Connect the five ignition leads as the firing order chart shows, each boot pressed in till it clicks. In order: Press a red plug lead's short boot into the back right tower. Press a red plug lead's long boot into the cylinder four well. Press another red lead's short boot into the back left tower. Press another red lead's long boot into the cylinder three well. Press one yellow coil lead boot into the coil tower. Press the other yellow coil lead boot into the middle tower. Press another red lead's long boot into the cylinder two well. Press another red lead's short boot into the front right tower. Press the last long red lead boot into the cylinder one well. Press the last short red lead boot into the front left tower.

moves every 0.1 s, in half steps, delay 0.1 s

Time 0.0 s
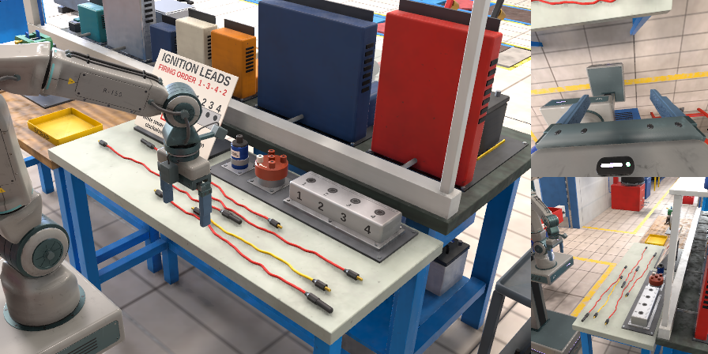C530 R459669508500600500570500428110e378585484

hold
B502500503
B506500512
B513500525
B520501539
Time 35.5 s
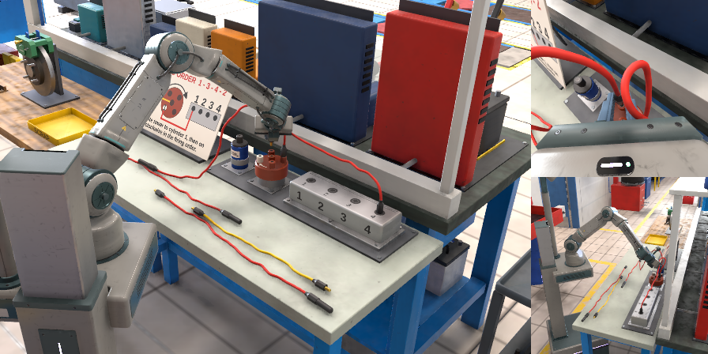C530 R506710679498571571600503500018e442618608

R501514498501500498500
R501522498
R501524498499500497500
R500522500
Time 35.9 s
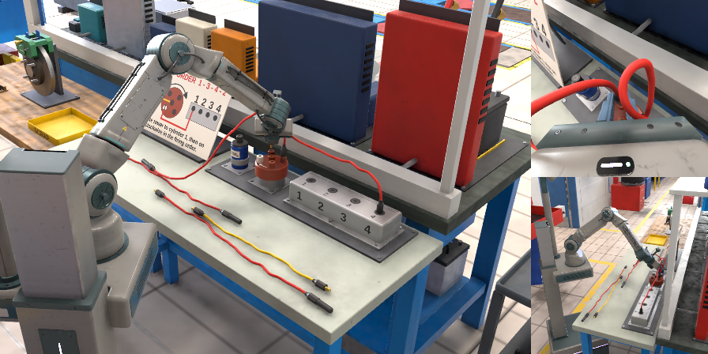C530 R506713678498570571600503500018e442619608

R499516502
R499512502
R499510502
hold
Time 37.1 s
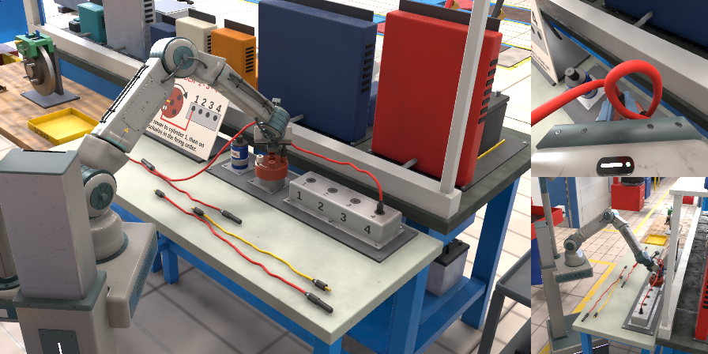C530 R506718678499570572600501500018e445622609

hold
R499510502
R499498502
R499496502
hold
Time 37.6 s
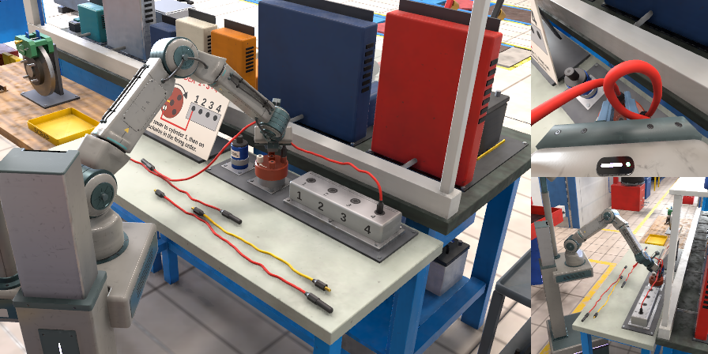C530 R506718678499570571600502500018e444621609

hold
R499496502502500501513
hold
hold
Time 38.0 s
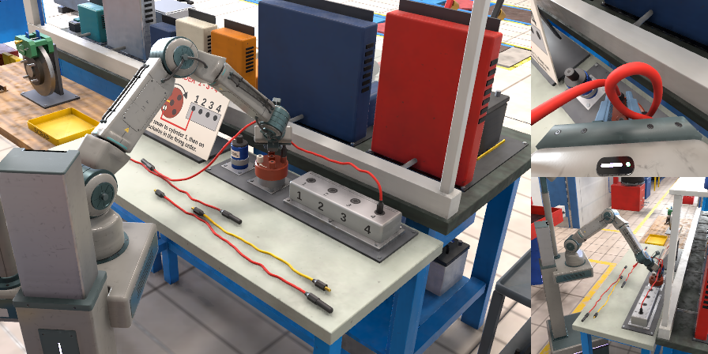C530 R506718678499570571600502500031e444621609

hold
R502496494
R501484481
R492462473499500502500
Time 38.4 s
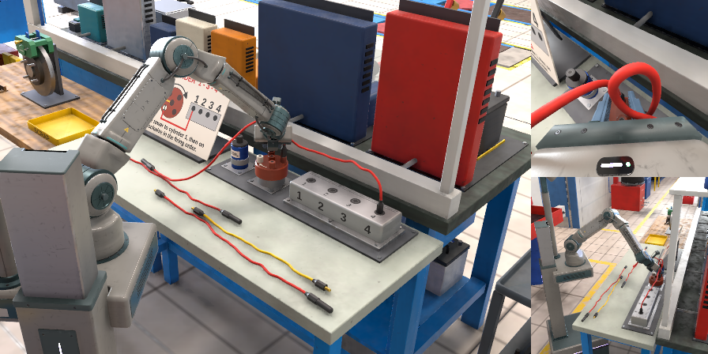C530 R506717678499570571600502500031e444621608

R474436470497504505500
R451420479495512514500
R432420490491526528500e425438475
R423430499487536537500
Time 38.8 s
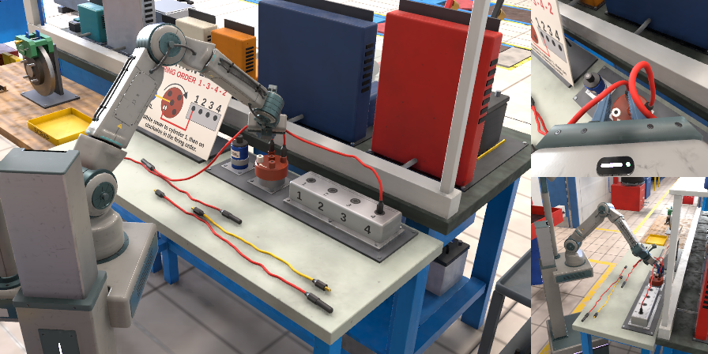C530 R500704672499571570599508494031e438612603

R422442505484540542500
R425452504485540543500
R425462504485540543500
R423468506486540541500
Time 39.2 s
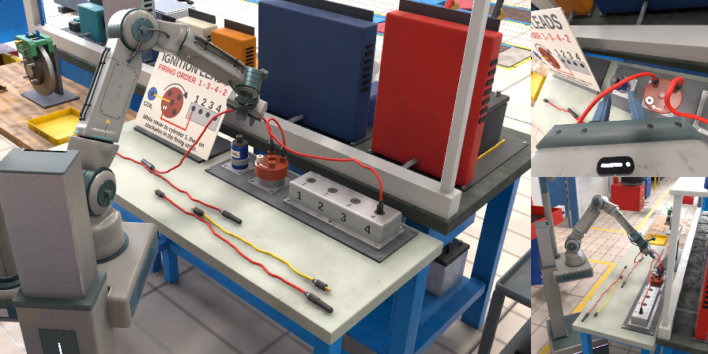C530 R485692673496577563587534464031e423602599

R419474508486540541500
R417480509486540541503
R417488509486540541503
R417496509486540541500
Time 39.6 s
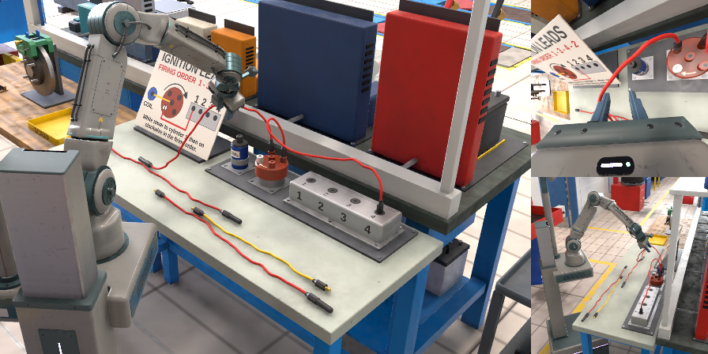C530 R468687674490581557561550439034e413597595

R417504509485540543500e464494500
R417512511485540543500
R417520511486538541500
R420528511486538541500
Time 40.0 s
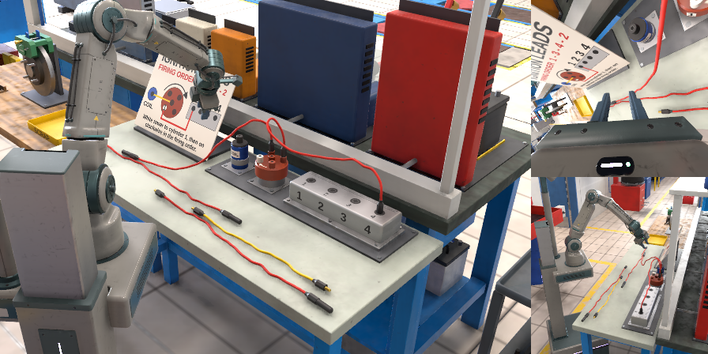C530 R451689676482583553524556421034e405596594

R424534512486540541500
R428542514486540541503
R431546513486540541500
R436552509486540541500
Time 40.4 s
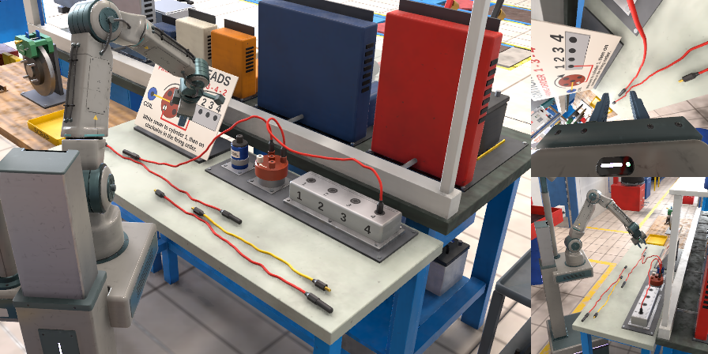C530 R435696679473581552485549414037e402597596

R439554512487540540500
R443560512487538540500
R448562513486538541500e494530544
R452570511486540541500
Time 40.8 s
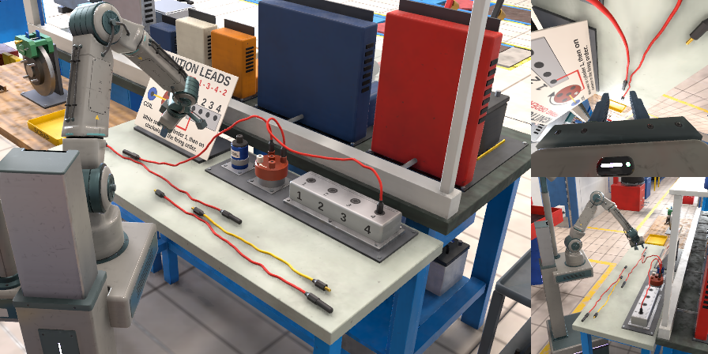C530 R423708681465577553449531420037e401600603

R453576512488542543500
R459584511489538538500
R467590514491530530500
R476582510494518520500
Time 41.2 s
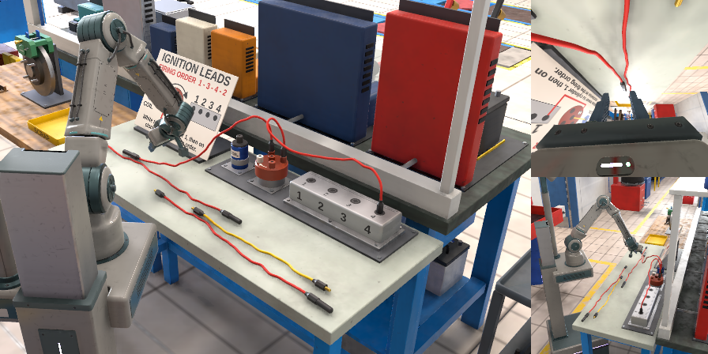C530 R414724683459572556423506436037e401608613

R486562507498508511500
R495536504
hold
R500502500
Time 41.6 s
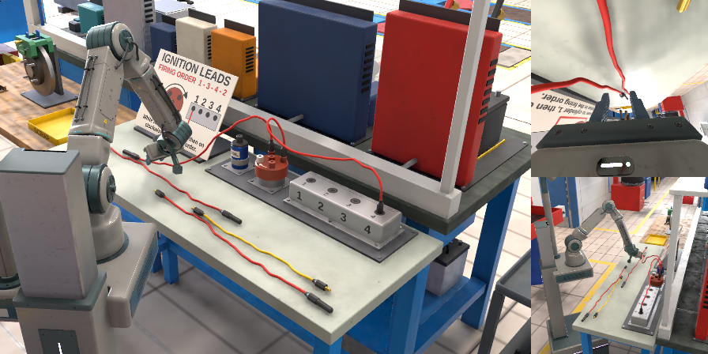C530 R411735684458570558419500441037e403617622

hold
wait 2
R493498510
R483498522498496499500
R469498542497486498500e479514513
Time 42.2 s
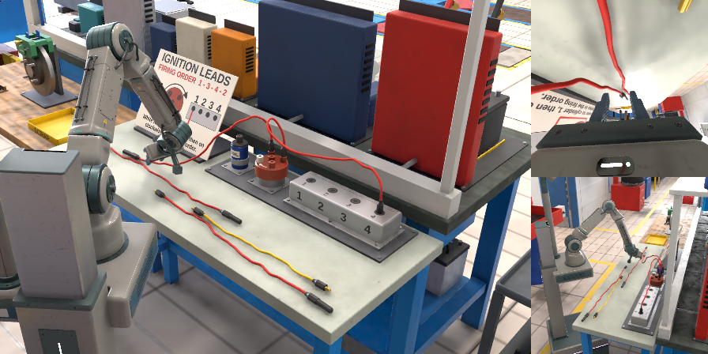C530 R411735685458570558419500441037e403618622

R456498557497476498500
R449500567497472498500
R452500564497474498500
R463502550499482497500
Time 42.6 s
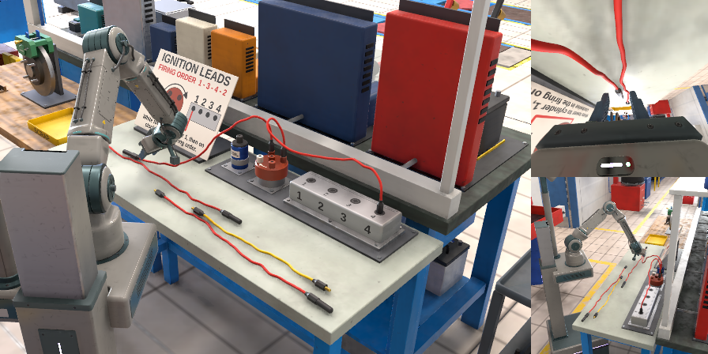C530 R403735696451572550428500430037e399622626

R475502534501490498500
R489500517
hold
hold
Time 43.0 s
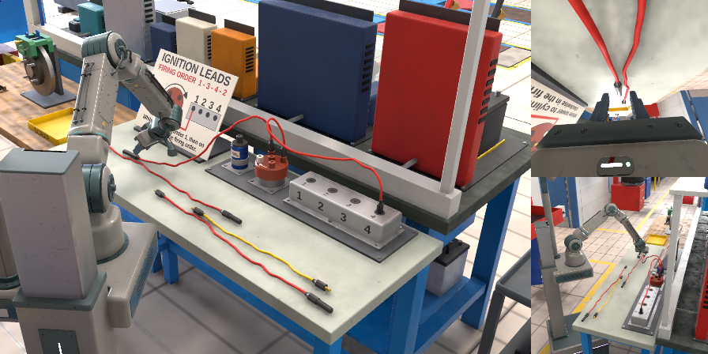C530 R397736703448572545435500424037e397626629

hold
hold
R497500505500500500493
R489498512
R478498521
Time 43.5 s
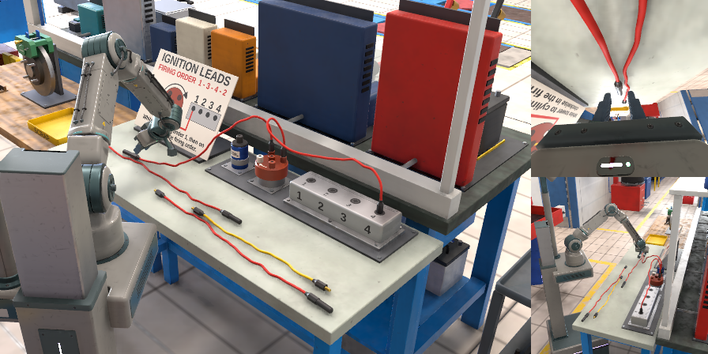C530 R397735704448572545435500424030e397626629

R471498529
R465500534499500502500
R464504539
R465516537
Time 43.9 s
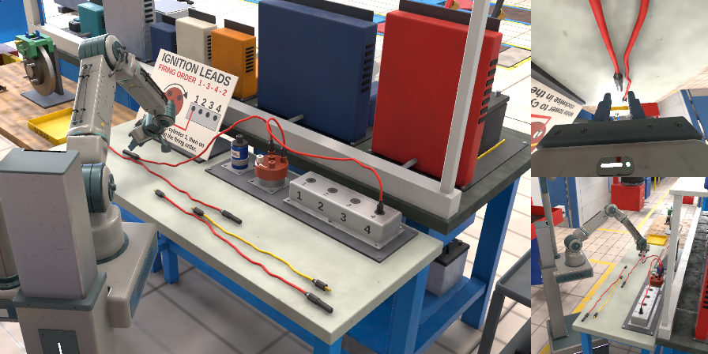C530 R391735710447572545435499424030e394628630

R469528532
R477538523e487536520
R485540514502500501500e492534519
R493532507
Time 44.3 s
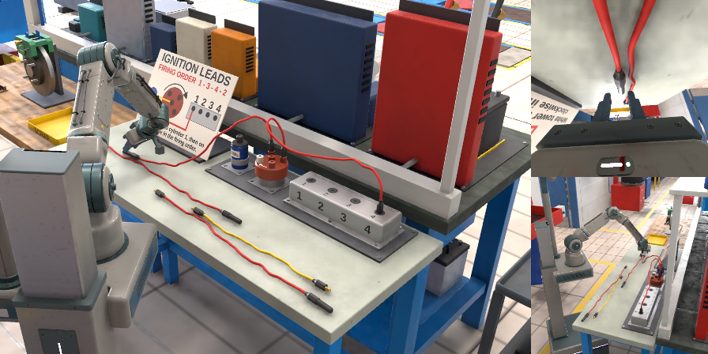C530 R385741716447572545435499424030e392634634

R496522502
R504510498
R510504492
R519502486
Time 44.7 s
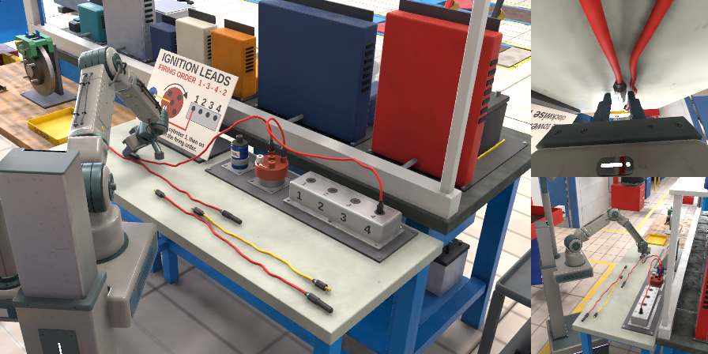C530 R385745717447572545435500424030e392638636

R522500481
R523500480
R521500480
R518500484
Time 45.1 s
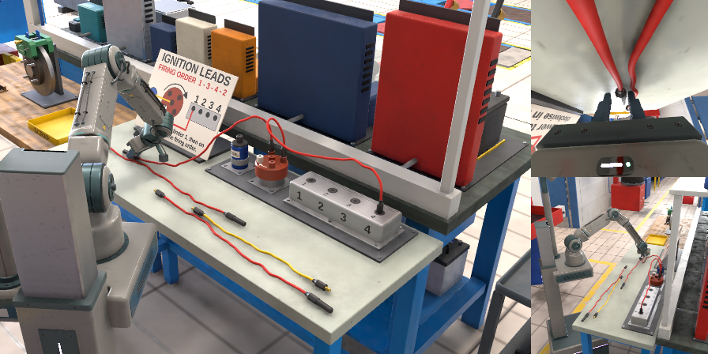C530 R389745713447572545435500424030e394636635

R515500488500500500471
R508500491
R500500493
R496500495
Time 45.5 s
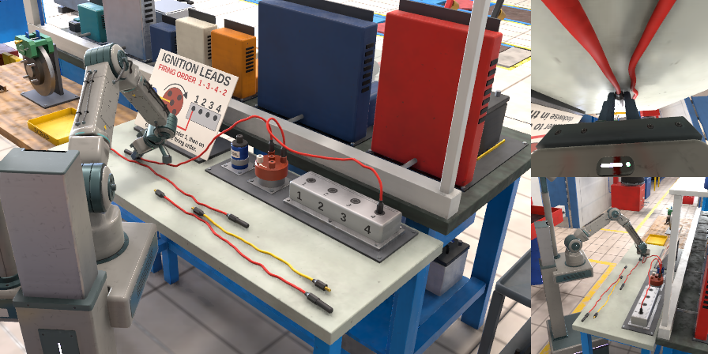C530 R391745711447572545435500424017e396635635

hold
hold
R499484497
R501468488
R505446460499498497500
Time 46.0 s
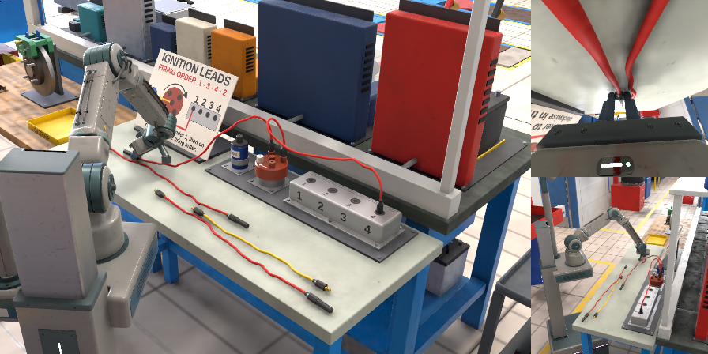C530 R391745710447572545435499424016e395634634

R512436429502496494500e489426452
R523430402501492488500
R529434387502486482500
R540438380502480475500
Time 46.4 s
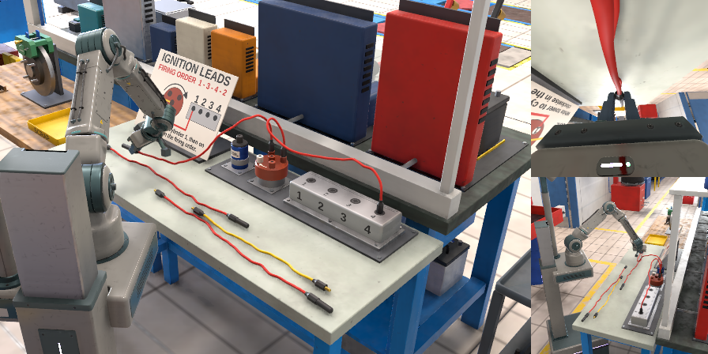C530 R393732697449574544437503422016e394620625

R550442377501476470500
R559446378502474465500
R564450381503472463500
R574454384503472463500
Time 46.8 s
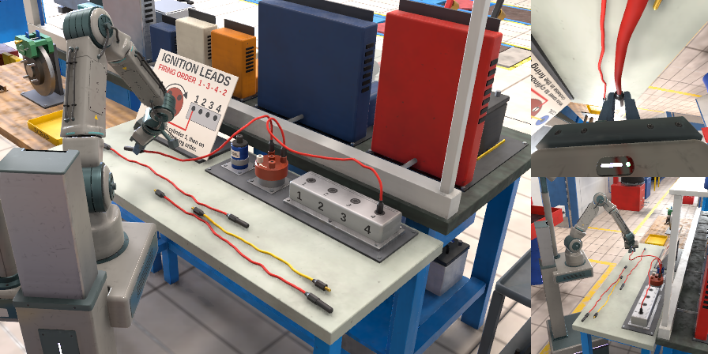C530 R403720673458582539452516414016e394603607

R582458386503472463500
R590462392501472462500
R597464397501472462500
R605468399501472462500
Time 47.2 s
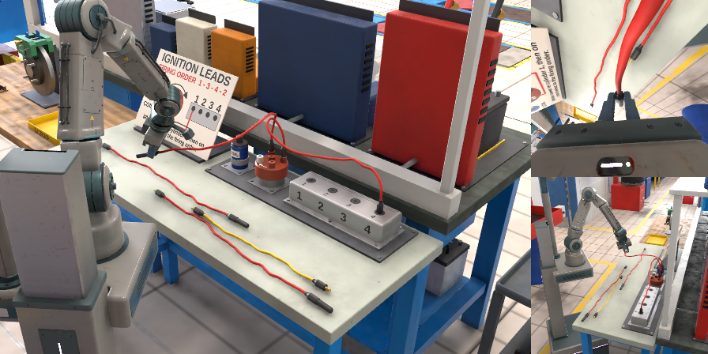C530 R419711650473590535475529408016e398591586

R611470404503472463500
R617474413503472463500
R623476419503472463500
R628480425501472462500
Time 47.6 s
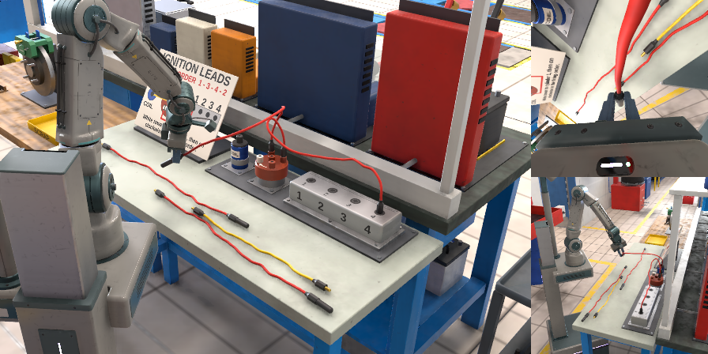C530 R440705631489593534502535406016e402587569

R632482430503472461500
R635486440504472462500
R640490447504474462500e527510535
R642492454504474462500e540516551
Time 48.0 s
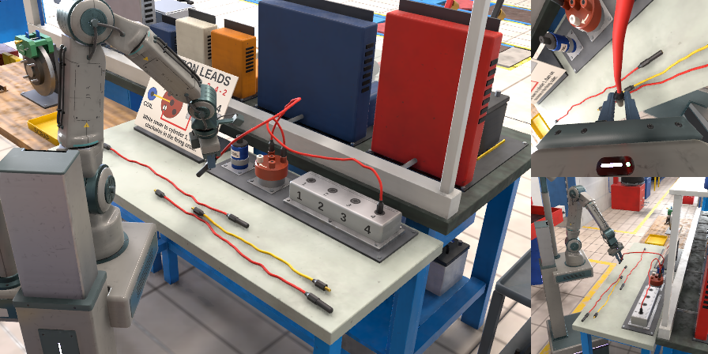C530 R466701617506593537530533410016e406586566

R642494461504472462500
R645496465504472462500
R646500474504472462500
R646502481504472462500
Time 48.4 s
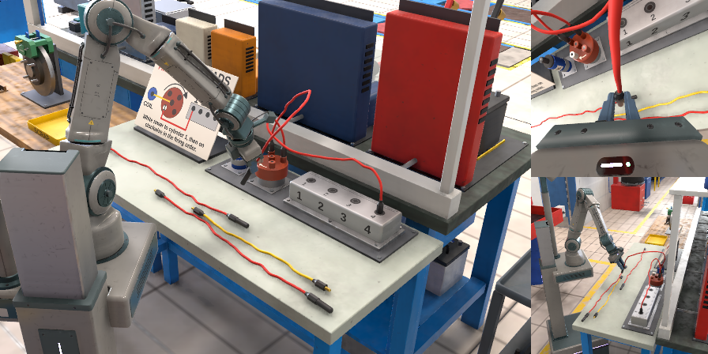C530 R495700609521588542554525420016e417590576

R644506487504474462500
R645508492506474463500
R644510499505474465500e602564524
R642514505506478470500e601572523
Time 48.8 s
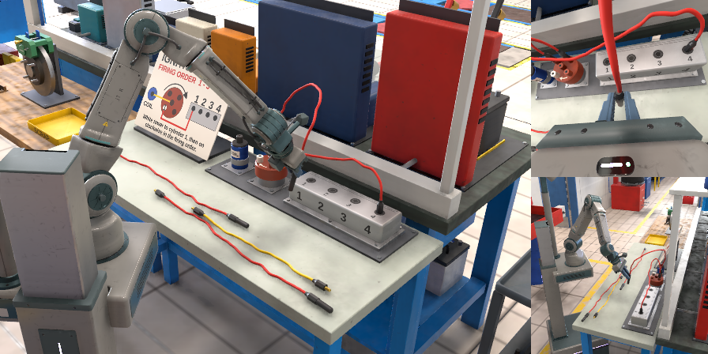C530 R525701606534580550573511432016e436599583

R637520511504484476500
R627524519503490485500
R611524522501494491500
R579522522
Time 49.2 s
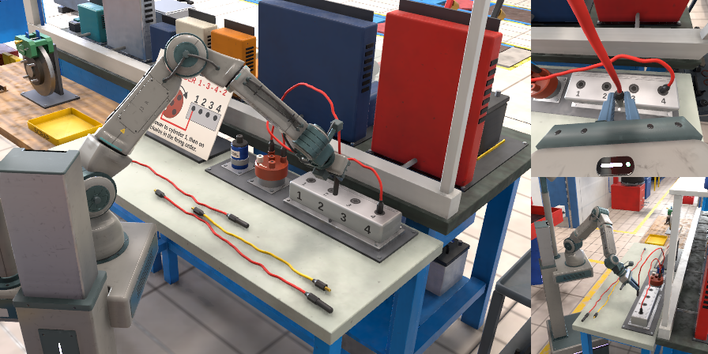C530 R553705607539573556582500442016e456615586

R548516518
R521508512
R505502506
hold
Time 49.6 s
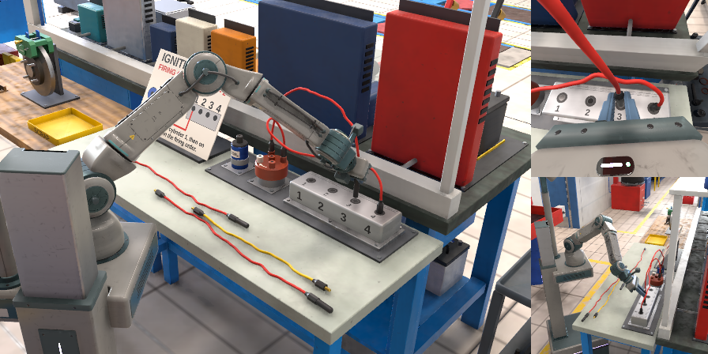C530 R565709611540572557582499443017e464624587

hold
hold
hold
hold
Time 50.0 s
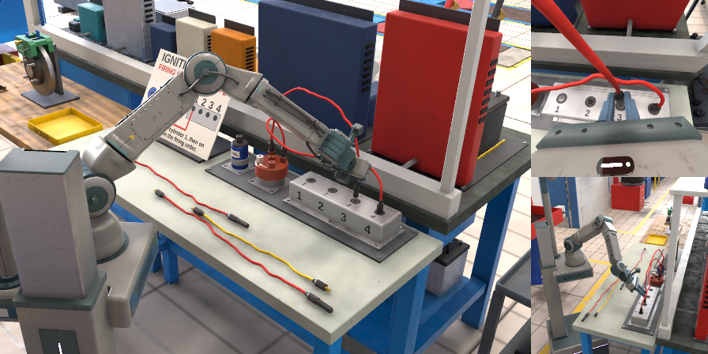C530 R565709611540572557582499443016e464624587

hold
hold
R500506500
R500512500
R501518498
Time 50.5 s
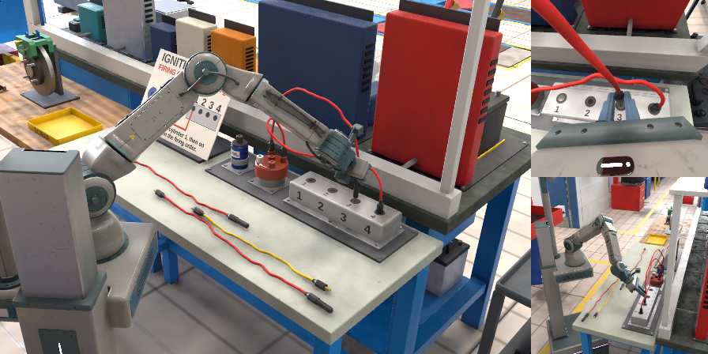C530 R565710611540572557582499443016e465624587

R501520498
R500520500
R499514502
R500508500
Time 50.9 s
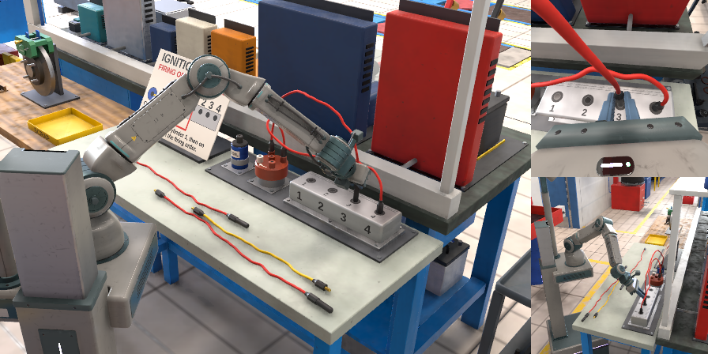C530 R565714611540572557582499443016e466626587

hold
hold
hold
hold
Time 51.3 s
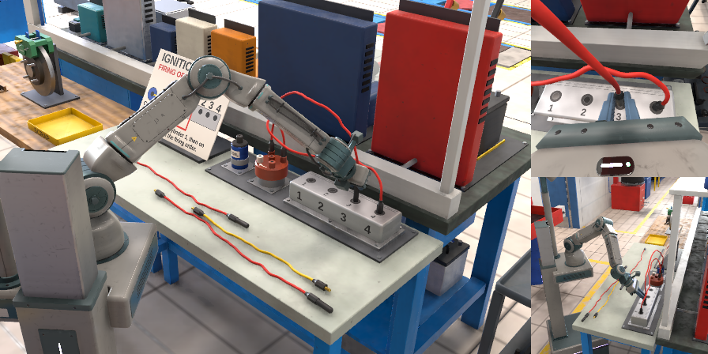C530 R565714611540572557582499443016e466627587

R500510500
R500520500
R500530500
R500534500
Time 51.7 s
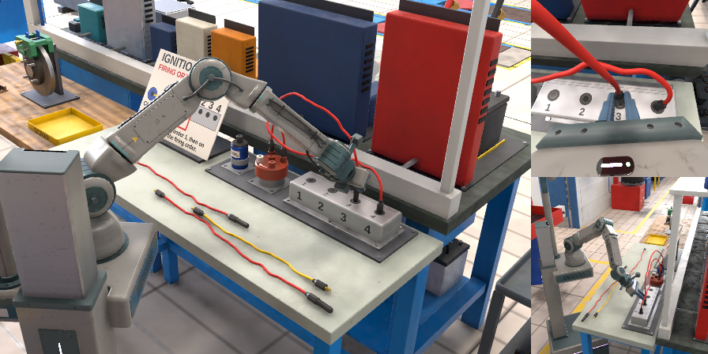C530 R565717611540572557582499443016e467628587

R500544500
R500548500
R502552501
R502542501e509524511
